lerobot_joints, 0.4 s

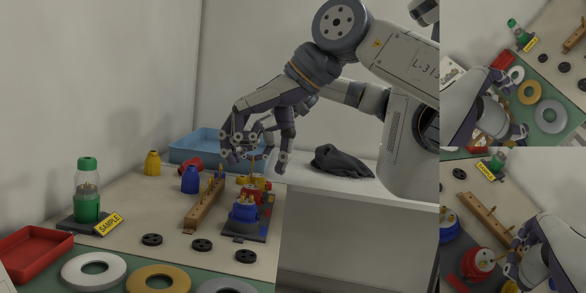R joints 102 34 -100 130 54 -77 88, 460 -40 923, 6 1 -100, 97 25 6, 0, tips 18 35 106, 19 55 108, 6 45 62, -10 43 56, -22 41 51. L joints 112 95 -85 124 94 -77 16, 415 386 1034, 0 0 -100, -97 26 0, 60, tips 15 -9 125, 24 -84 126, 6 -84 126, -10 -40 66, -22 -39 59. Torso joints 601. Camera 374 938 1171, 17 -96 -21, -98 -20 9
{"right_j1.pos": 101.6, "right_j2.pos": 34.3, "right_j3.pos": -99.6, "right_j4.pos": 130.2, "right_j5.pos": 54.4, "right_j6.pos": -77.2, "right_j7.pos": 88.1, "right_grip.pos": 0, "right_thumb_x.pos": 17.6, "right_thumb_y.pos": 35.4, "right_thumb_z.pos": 105.9, "right_index_x.pos": 18.9, "right_index_y.pos": 54.7, "right_index_z.pos": 107.8, "right_middle_x.pos": 6.5, "right_middle_y.pos": 45.3, "right_middle_z.pos": 62.5, "right_ring_x.pos": -9.9, "right_ring_y.pos": 43.0, "right_ring_z.pos": 55.8, "right_little_x.pos": -21.8, "right_little_y.pos": 41.2, "right_little_z.pos": 50.9, "left_j1.pos": 111.5, "left_j2.pos": 95.2, "left_j3.pos": -84.6, "left_j4.pos": 124.3, "left_j5.pos": 93.9, "left_j6.pos": -77.4, "left_j7.pos": 16.1, "left_grip.pos": 62, "left_thumb_x.pos": 14.8, "left_thumb_y.pos": -9.5, "left_thumb_z.pos": 124.6, "left_index_x.pos": 23.5, "left_index_y.pos": -84.1, "left_index_z.pos": 125.5, "left_middle_x.pos": 5.9, "left_middle_y.pos": -84.1, "left_middle_z.pos": 125.8, "left_ring_x.pos": -10.2, "left_ring_y.pos": -40.4, "left_ring_z.pos": 66.3, "left_little_x.pos": -21.8, "left_little_y.pos": -39.0, "left_little_z.pos": 59.3, "t1.pos": 600.6}

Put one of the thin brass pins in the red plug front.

{"right_j1.pos": 101.0, "right_j2.pos": 34.0, "right_j3.pos": -101.5, "right_j4.pos": 130.1, "right_j5.pos": 52.4, "right_j6.pos": -76.3, "right_j7.pos": 89.2, "right_grip.pos": 1, "right_thumb_x.pos": 18.3, "right_thumb_y.pos": 40.3, "right_thumb_z.pos": 103.8, "right_index_x.pos": 19.8, "right_index_y.pos": 50.0, "right_index_z.pos": 105.4, "right_middle_x.pos": 6.5, "right_middle_y.pos": 44.5, "right_middle_z.pos": 63.0, "right_ring_x.pos": -10.0, "right_ring_y.pos": 43.2, "right_ring_z.pos": 55.6, "right_little_x.pos": -21.0, "right_little_y.pos": 40.4, "right_little_z.pos": 51.6, "left_j1.pos": 111.6, "left_j2.pos": 95.0, "left_j3.pos": -84.5, "left_j4.pos": 124.2, "left_j5.pos": 94.0, "left_j6.pos": -77.6, "left_j7.pos": 16.2, "left_grip.pos": 62, "left_thumb_x.pos": 14.5, "left_thumb_y.pos": -9.7, "left_thumb_z.pos": 124.6, "left_index_x.pos": 23.4, "left_index_y.pos": -84.4, "left_index_z.pos": 125.5, "left_middle_x.pos": 5.8, "left_middle_y.pos": -84.3, "left_middle_z.pos": 125.9, "left_ring_x.pos": -10.2, "left_ring_y.pos": -40.4, "left_ring_z.pos": 66.4, "left_little_x.pos": -21.5, "left_little_y.pos": -39.0, "left_little_z.pos": 59.2, "t1.pos": 599.4}
